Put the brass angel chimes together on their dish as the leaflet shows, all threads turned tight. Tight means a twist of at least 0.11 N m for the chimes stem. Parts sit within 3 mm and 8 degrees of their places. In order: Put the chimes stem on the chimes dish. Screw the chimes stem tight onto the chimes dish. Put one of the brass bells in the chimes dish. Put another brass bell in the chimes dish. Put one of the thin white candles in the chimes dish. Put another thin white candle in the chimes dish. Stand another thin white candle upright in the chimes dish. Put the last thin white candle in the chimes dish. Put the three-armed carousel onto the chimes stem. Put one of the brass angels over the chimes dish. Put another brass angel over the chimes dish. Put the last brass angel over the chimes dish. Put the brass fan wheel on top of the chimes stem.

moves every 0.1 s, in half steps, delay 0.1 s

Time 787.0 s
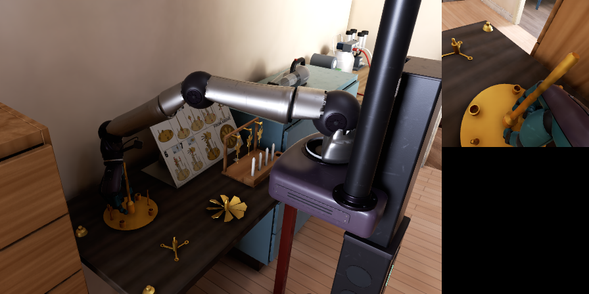C529 R431681469534594507473517405018t515524624i515570625m507544574r490540566l478539560e490584470

Ri500495500
Rt500504500i500495500
Rt500499500i500495500
Rt500503499i500496499
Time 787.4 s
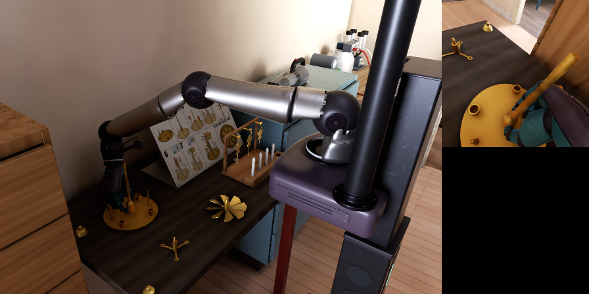C529 R431681469534594507473517405012t515527624i515564626m507544574r490540566l478539560e490584470

Rt501511497i501489496m500500497r500500498l501500498
Rt502519494i503483493r500500497
R504498502500506500500t502520494i503482494m500500497l501500497
R504498502500518500500t502520494i503483494m500500497r500500497l501500497e500486497
R504498505500544500500t502517495i502486495m500500497r500500497
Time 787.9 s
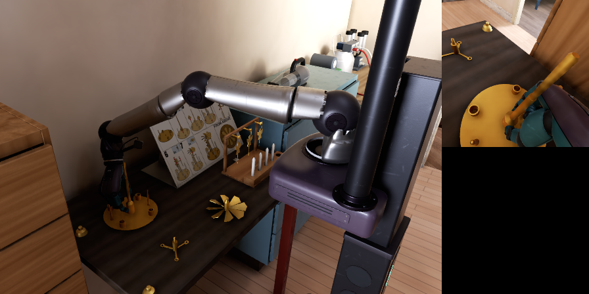C529 R431681469534594506472517406009t514529624i515562625m507544571r490540563l479539557e490584470

R504498507500574500500t502510498i501491498m500500497r500500497l500500498
R505498509500602500500t503508498i501494498m500500497r500500497l500500498
R506498510500618500500m500500497l500500498
R509498511500624500500m500500497r500501497l500501498e529402512
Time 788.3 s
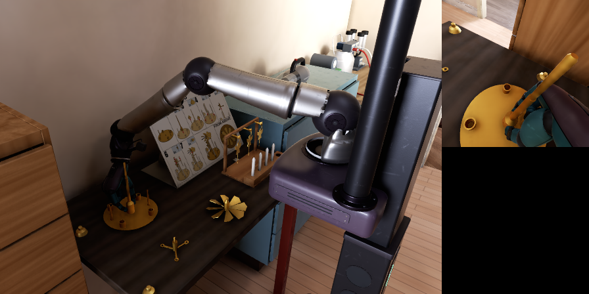C529 R431681470534594492437517424010t514529624i516562625m507544567r491540559l479539554e492575472

R511498509500628500500t503510497i501493498m500500497l500501498e529410509
R512498508500628500500t503513497i501491498m500500497e530418504
R514498507500626500500t503515496i501489497m500501498r499501499l500501499e529430506
R514498504500612500500t504517495i502488496l500501499e529446515
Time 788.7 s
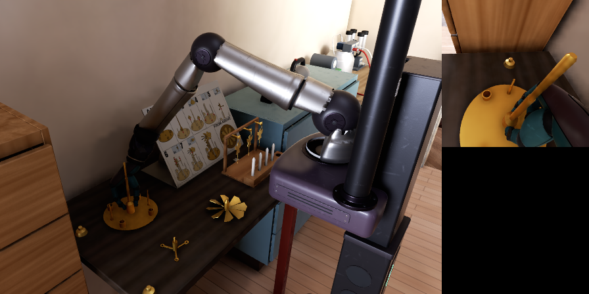C529 R432681471521594472403517482010t513528624i516562625m507544564r491541557l479540552e497560474

R513500502502588499500t505519494i502486495r499501499e525466526
R511500501500558497500t506521493i503485494r500502499l500501499e519482526
Re512492516
Rt505517495i502487496
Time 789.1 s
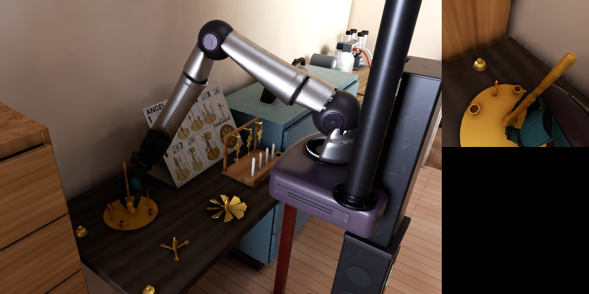C529 R433681471507594465405517527009t514530624i516562625m507545563r490542556l478542551e501553478

Rt504510498i500492498m500500499
Rt504512497i500490497
Rt504515496i501488496
Rt505517495i502486496
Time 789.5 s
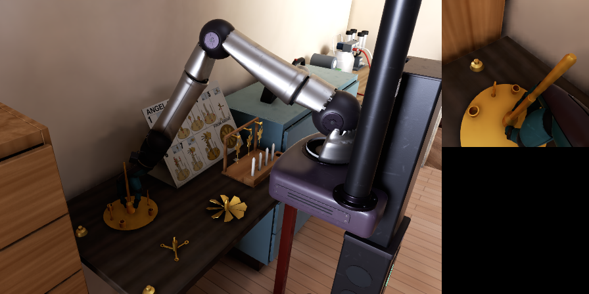C529 R433681471506594465406517530009t514529624i515563625m507545562r490543556l478542551e502553479

Rt502509498i501493498
Rt500499500i500501500
Rt500498500i500502500
Rt500496500i500504500
Rt501496500i500504500
hold
Ri500502500m500500501r500500501l500500501
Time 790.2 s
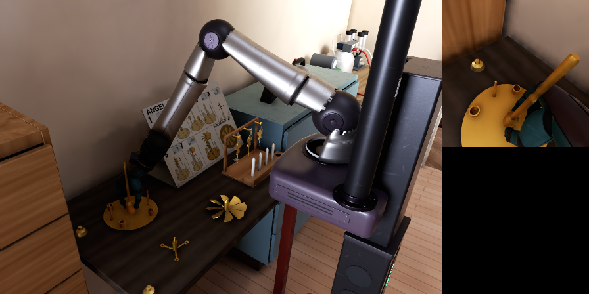C529 R433681471506593465406518530015t514526624i515566625m507545562r490543556l478542551e502553479

Ri500502500m500499506r500498504l500498504
R502498499501494502500m500498507r500499503l500499503
R500498497501482502500t501499500m499499508r500498506l501498505
R498498494501456502500m499500506r500499505l500500503
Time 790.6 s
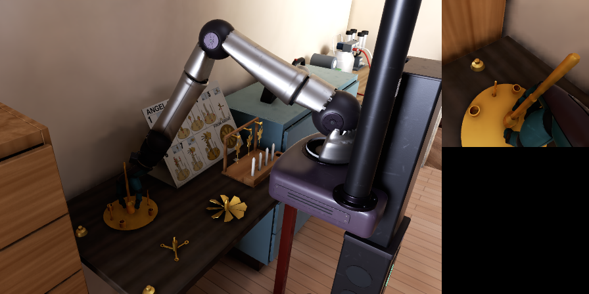C529 R433681471507594465406517529017t514524624i515569625m507544567r490541559l478541554e502553479

R496498493500426500500i500501500m500500502r500500504l500500503e471528464
R495498491500398500500m500500502r500500502l500500502e468544469
R498498494500382500500m500500502r500500502e467562481
R500498494500376500500
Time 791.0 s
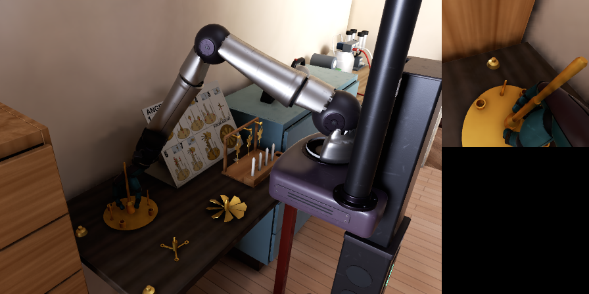C529 R432681470516594469401516497018t515523624i515570625m506543572r490541564l478540558e498556474

R502498496502374499500r500500502l501500501
R502498493502374499500
R503498495502374499500l500499501
R503498495499388498500l500499501
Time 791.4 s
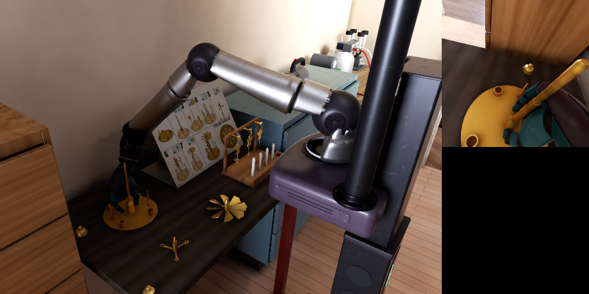C529 R432681469532594488425517436019t515523624i515571625m506543574r490541566l479540559e494568473

R505498496499414498500
R506498498499444498500
hold
R504498499500488500500
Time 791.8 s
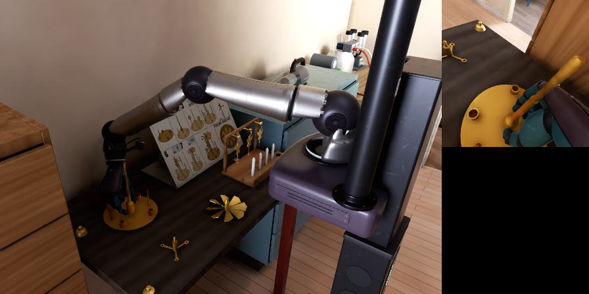C529 R432681469534594505468517407019t515523624i515571625m506543574r490541566l479539560e491581471

hold
hold
hold
Rt500504500i500497500
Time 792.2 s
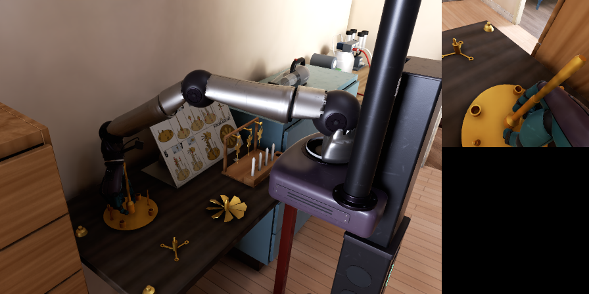C529 R432681469534594507473517405019t515523624i515571625m506543574r490541566l479539560e490583470

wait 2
Rt500503500i500497500
Rt500498500
Rt500498500i500497500
Ri500497500
Ri500497500
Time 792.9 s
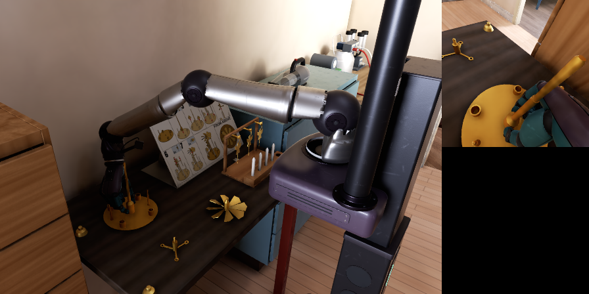C529 R432681469534594507473517405014t515525624i516565625m506543574r490541566l479539560e490583470

Ri500497500
Ri500497500
Rt500501500i499500500
Rt500506499i500495499m500500499r500500499l500500499
Rt501513497i502489496m500500497r500500497l501500497
Rt502519495i503482494
R501498502500506500500i503483494m500500497r500500497l501501497
R501498502500518500500t502518495i503482494m500500497r500500497l501500497
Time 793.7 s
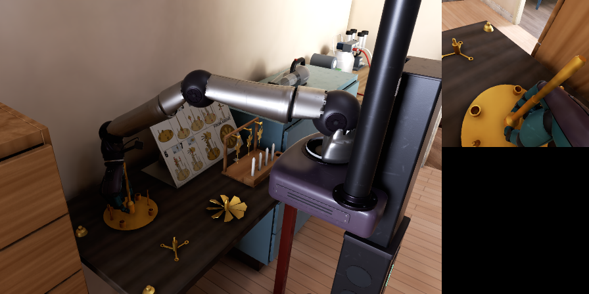C529 R432681469534594507473517405010t515528624i516562625m506543572r490541564l479539557e490583470

R503498503500542500500t501515496i502485495m500500497l500500498e507464508
R502498506500574500500t501509498i500491498m500500497r500500497l500500498
R502498509500602500500t501508498i500494498m500500497r500500497l500500498
R504498510500618500500t502508498m500500497l500501498e524406516
